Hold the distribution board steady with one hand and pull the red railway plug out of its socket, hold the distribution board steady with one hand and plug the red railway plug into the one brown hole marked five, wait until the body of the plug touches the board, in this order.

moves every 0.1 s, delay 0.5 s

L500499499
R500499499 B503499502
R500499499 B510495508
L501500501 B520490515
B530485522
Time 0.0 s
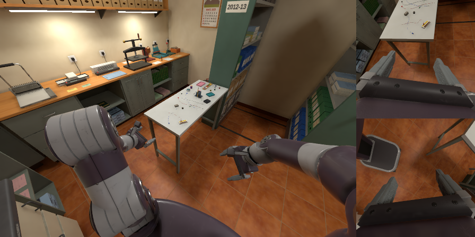C542 R556630314467592521489474596094e559536249 L457632363528557577577534446094e460541285

B539480529
B546477535
B552475539
B556473542
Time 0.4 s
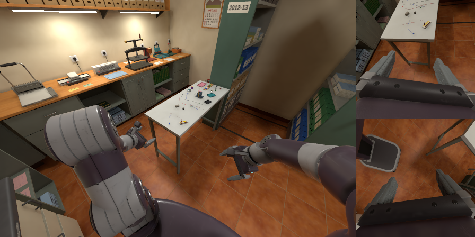C541 R556630314468592521489474596094e560536250 L457632364528557577577534446094e461541287

B559472544
B560472545
B558472544
B555474542
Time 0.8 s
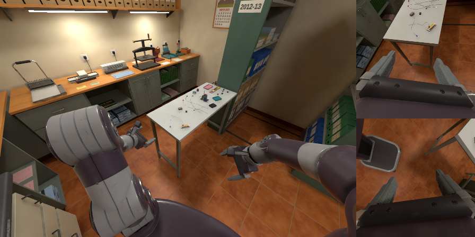C541 R556630314467592521489474596094e559536250 L457632363528557577577534446094e460541286

B551476539
B544479533
B536482527
B527486521
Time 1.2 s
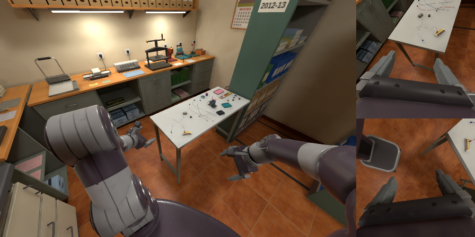C542 R555630313467592521489474596094e558536249 L456632363528557577577534446094e459541285

B518491514
B508496506
hold
hold
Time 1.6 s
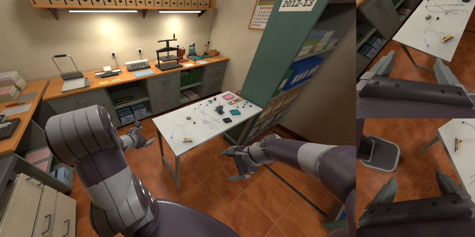C542 R555630313467592520489475596094e558536248 L456632363528558577577534446094e459541284

hold
hold
R497504511500502503495 L510504505498503502497
R491509523499505506486 L518510509495507503491
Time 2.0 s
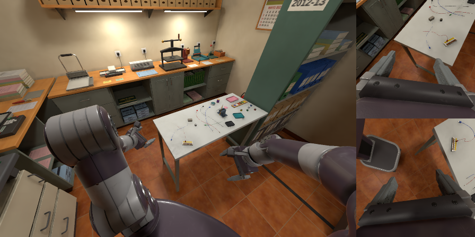C542 R555630313467592521489474596094e558536248 L456632363528557577577534446094e459541284

R487514533498507509500 L526515514493511504500
R484518540499508511491 L530519517492513505494
R483520543499509512500 L532521517491514505500
R484520542499510512491 L532521515491515505495
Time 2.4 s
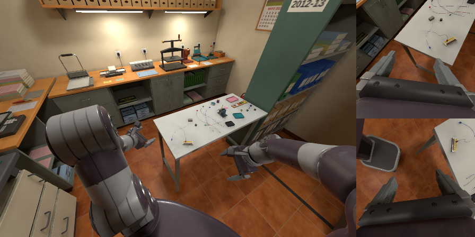C541 R555631315466592521490474596089e559536251 L458633364529559576576534445091e460541286

R484520541499510512500 L531521515491515506500
R484521540500510512491 L530522514491514506494
R484523539500510512500 L530524513491514505500
R484524539500510512491 L529525513491514505494
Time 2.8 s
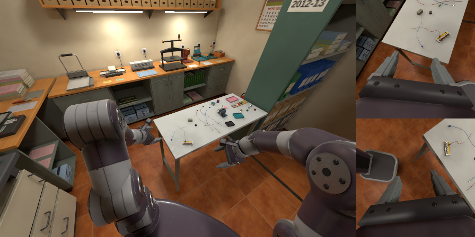C542 R548638331455586523505477597071e563542269 L470641371537569562562531428079e460543297

R485526538500509512500 L527526513491514505500
R486527537500509512491 L526527513491514505494
R486528536499510512500 L526528512491514505500
R487530535499510512491 L525529511491515506495
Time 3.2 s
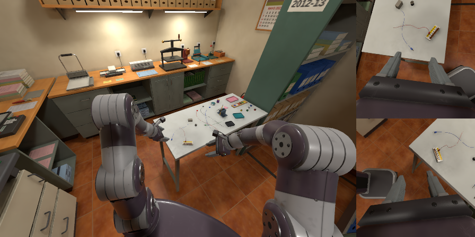C542 R541648349444578528522482596053e565553287 L483651377542580543542524413068e463548312

R488531533500510512500 L522530510492514506500
R489531531500510512496 L520530509492513505497
R491527524500509510500 L515525506493511504500
R494520516500506507500 L510518504495508503500
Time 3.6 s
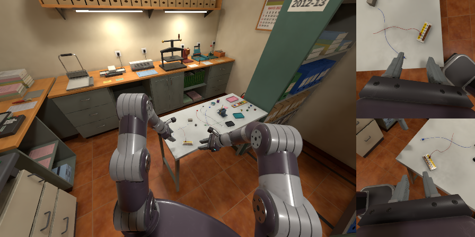C542 R535660366436569534537490592035e565568302 L495664383542588521521514403056e469558327

R497509507 L505509501498504502500
R499502501501502501500 L502502499
R500499499
hold
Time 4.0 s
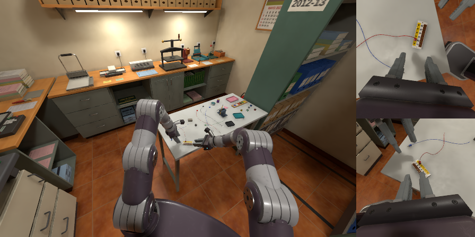C542 R530673379430558541550499587022e565587311 L503676387537593502500502400048e476572338

hold
hold
hold
R501498498 L501498498
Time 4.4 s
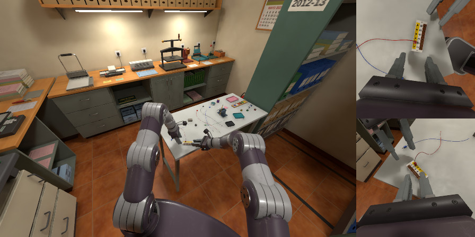C542 R529676382429556543553500585022e565590313 L504679388535594498497500400048e477575340

hold
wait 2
R498500501 L502505499
R495500502 L505511499500500501497
R494501503501500501500 L507512498
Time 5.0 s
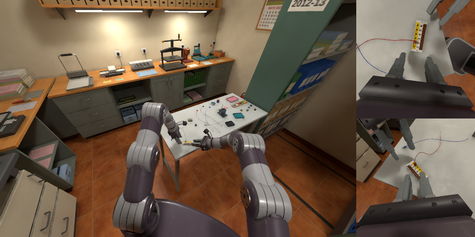C542 R529676381430556544553500585022e565590313 L505679388535593499497500400048e477575340

R493501504501500501497 L509511498501500502500
R492501504501500501500 L510509498
R492501504501500501500 L511507498
R492501504501500501500 L508504498500500501500
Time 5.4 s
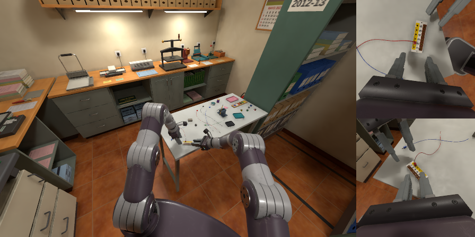C542 R528676382430556544553500585022e564591313 L506681388535594498497499400045e478577341

R492500504501500501500 L504502499500500501489
R492501503
R492501504501500501500 L500499499500500500466
R492501504501500502500
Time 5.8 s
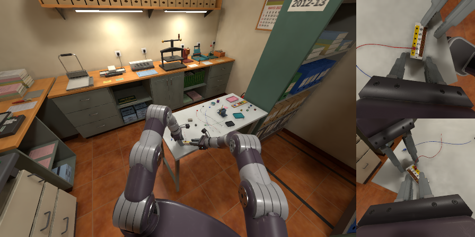C542 R525677384429554544553500585019e562593314 L510686387533594499497500400045e481580342

R492501504
R494500503
R496500501
R498500500 L500502498
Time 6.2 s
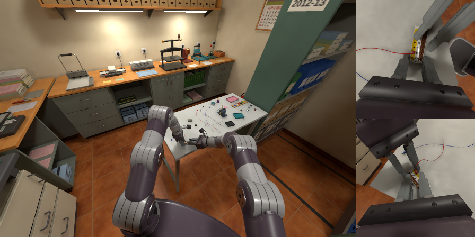C542 R521678387428553545552500585019e560596315 L511687387532595499497500400029e482580342

L500504498
L500504498
hold
hold
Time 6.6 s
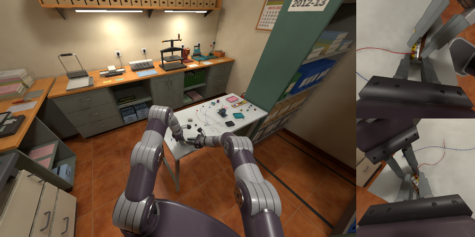C542 R519679388427552545552500585019e559598316 L511687387532595499497500400029e482580342

R496501502501500501497
R493503504
R492503505500500500500
R494502504
R496501502
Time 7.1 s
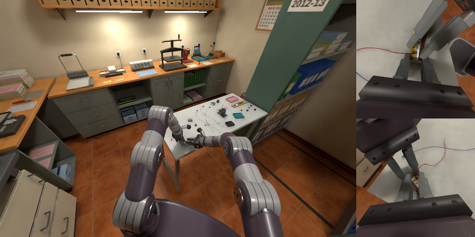C542 R518679389427552545552500585019e559599316 L511687388533595499497500400030e482581342

hold
hold
R500499499500500500496
hold
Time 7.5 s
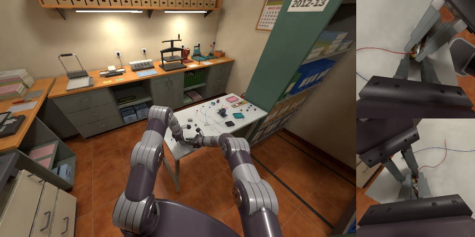C542 R516680391427551545552500585016e557602317 L511687388533595499497500400030e482581342

hold
R500499499500500500488
hold
L500504499501499500500
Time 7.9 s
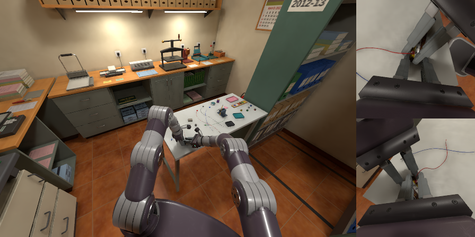C542 R515681391427551545552500585016e557602317 L511687388533595499497500400030e482581342

hold
hold
hold
R500499500
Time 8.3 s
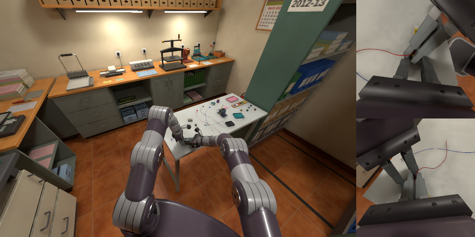C542 R515680391427551545552500586007e556602317 L511687388532595498496499400030e482581343

R500498500
R500497500
R500495500
R500494500
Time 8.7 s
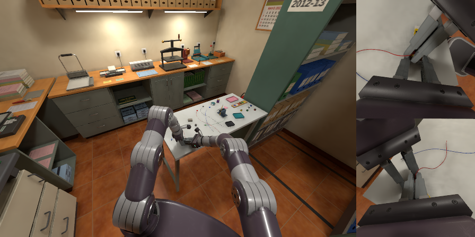C542 R515680391427551545552499586007e557602317 L511687388533594498497499400030e482581343

R500492499
R500493499
R500495499
R500496499
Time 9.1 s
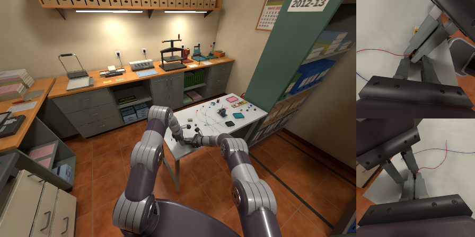C542 R515680391427551545552500585007e557602317 L511687388533594498497499400030e482581342

R500495499
hold
hold
hold
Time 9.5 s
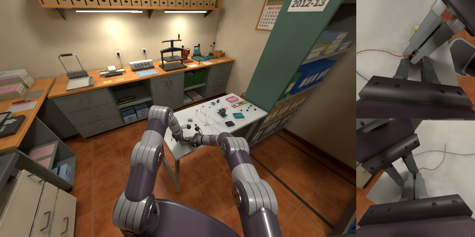C542 R515678392427551545552500585006e556600317 L511687388533595499497500400030e482581343

R504498497
R509497494
R515497491
R518499489
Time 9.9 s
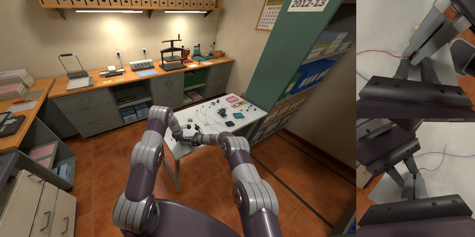C542 R515676392427551545552500585006e556599317 L511687388533595499497500400030e482581343

R515500491
R509502493
R505501497
hold
R500499499
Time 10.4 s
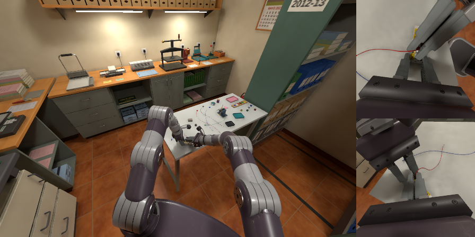C542 R520676389427551545553500585006e560596315 L511687388533595499497500400030e482581343

hold
hold
R500501500
R499503500
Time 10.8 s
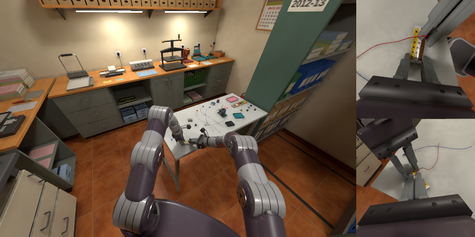C542 R523676387427551545552500585006e562595315 L511687388533595499497500400030e482581343

R499503499
R500503499
R501503499
R500504499
R500504499
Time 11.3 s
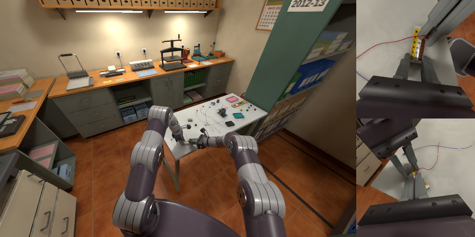C542 R523677387427551545552500585006e562596315 L511687388533595499497500400030e482581343

R500505500
R500506500
R500506500
R500506500
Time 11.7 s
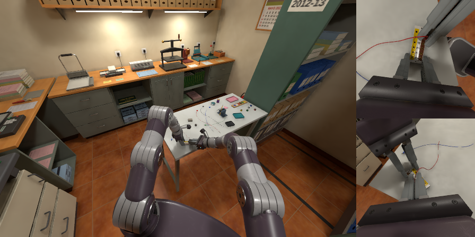C542 R523679387427551545552500585006e562597316 L511687388533595499497500400030e482581343

R500505499
hold
hold
R500502499499501499514 L501502498
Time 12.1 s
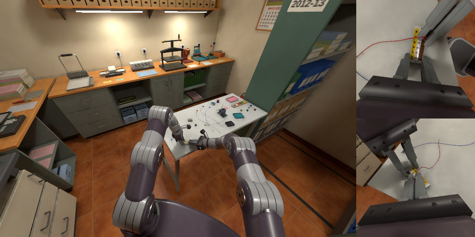C542 R523680387426551545552500585007e562599316 L511687388533595499498500400030e482581343

R500501499499501499511 L501500498500501500514
R500500499500500500500 L501499498500500500506
R500498499500500500506 L500499497500500500507
R503495497 L500498498
R507491495500500499507 L500497499500500500504
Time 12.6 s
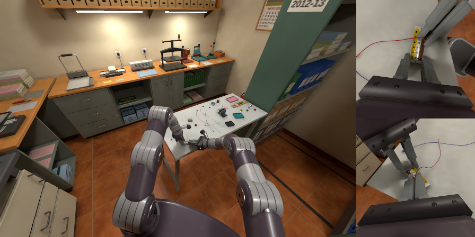C542 R523680387426551545552500585007e562599316 L511687388533595499498500400030e482581343

R510486492 L496494499
R513483491499500498509 L491490499
R517478489498500496500 L490487499501498497500
R520474487497499496508 L492486500501496493504
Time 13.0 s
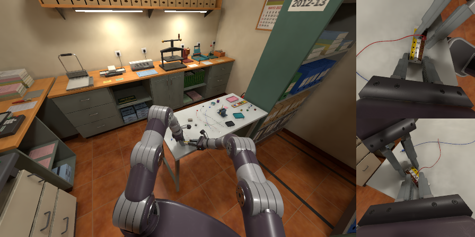C542 R523680386427551545553501585024e562598315 L511687387533595499497500400044e482580342

R522472486497499496500 L490484500501494490500
R522472487497500496504 L489480500501493488503
R517477489498500496500 L488478501501493487500
R512484492498499497500 L488478501502493487503
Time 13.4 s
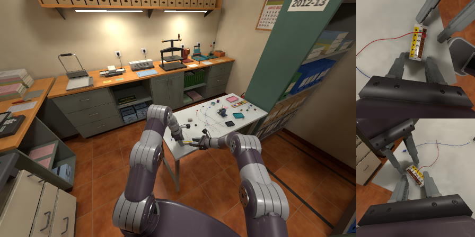C542 R528675383428554545553500585038e565589312 L508684387533594499498500400048e480577341

R507491496 L488479501501493487500
L488479501501493488500
L490482501501494490500
L493487499500496493500
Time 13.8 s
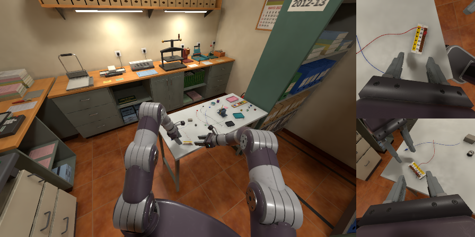C542 R537663378432560543553500585050e568577306 L504676388547588505508501400055e471572339

L496493499500498496500
L499498499500499499503
hold
L501499499
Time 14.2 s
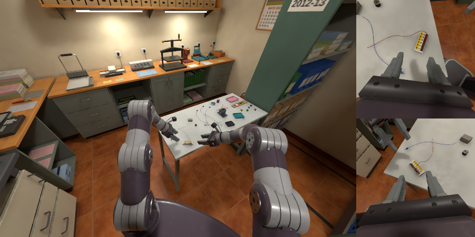C542 R539660376433561541552500585050e569575306 L498667389562578512519501402058e464569336

hold
hold
hold
hold
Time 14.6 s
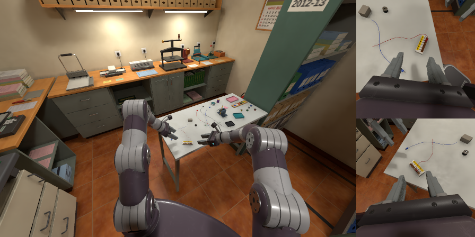C542 R539660376433561541552500585050e569575306 L497665389565575514522500402061e463569336

R500499498 L501499498
hold
L500499498
hold
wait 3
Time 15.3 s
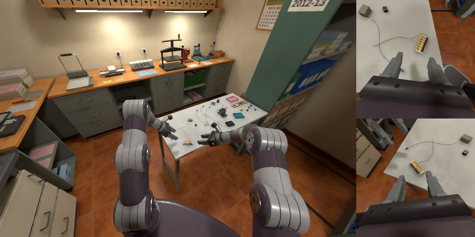C542 R539660376433561541552500585050e569575305 L497665389565575514522500402061e463568336

hold
hold
hold
hold
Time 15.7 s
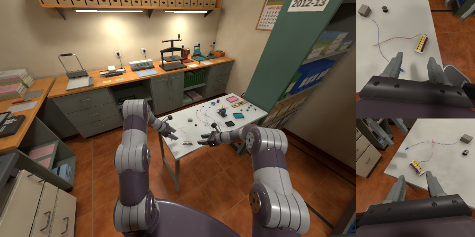C542 R539660376433561541552500585050e569575305 L497665389565575514522500402061e463568336

hold
hold
hold
hold
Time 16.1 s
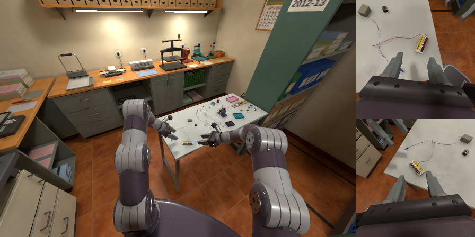C542 R539660376433561541552500585050e569575306 L497665389565575514522500402061e463568336

hold
hold
hold
hold
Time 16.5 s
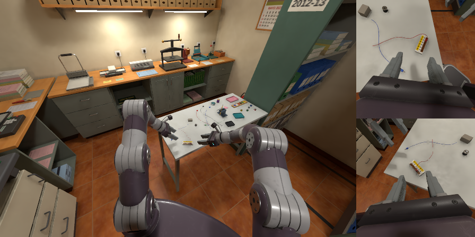C542 R539660376433561541552500585050e569575305 L497665389565575514522500402061e463568336

hold
hold
hold
hold
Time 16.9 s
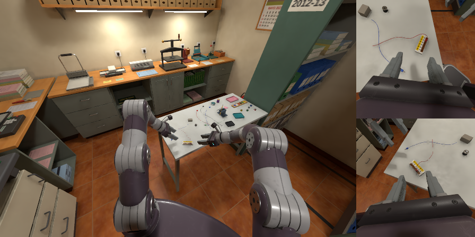C542 R539660376433561541552500585050e569575305 L497665389565575514522500402061e463568336

done
